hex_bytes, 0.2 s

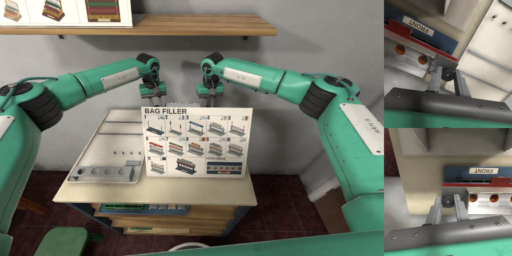R 79 466 585, 0 100 0, -99 0 -16, 25. L -171 469 592, 0 100 0, -97 0 -25, 25. Base. Camera 629, 0 72 69, 100 0 0

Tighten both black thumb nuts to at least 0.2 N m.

8028017F58037FAD4BE3D8048038017E9803D52E43800800800
